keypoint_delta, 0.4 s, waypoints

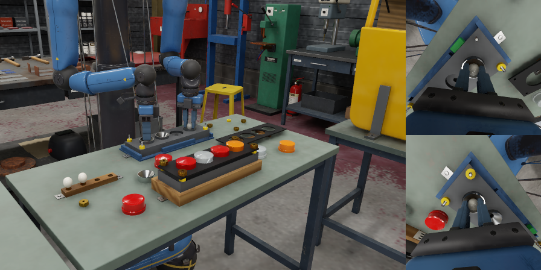R -191 464 1209, 0 100 1, -14 -1 99, 21. L -39 464 1350, 0 100 0, 98 0 -21, 22. Base. Camera 525, 1 35 94, 100 -3 0

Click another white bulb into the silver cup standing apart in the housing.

R500522501498499507500499489 L500498501491501501510501497 B500500500
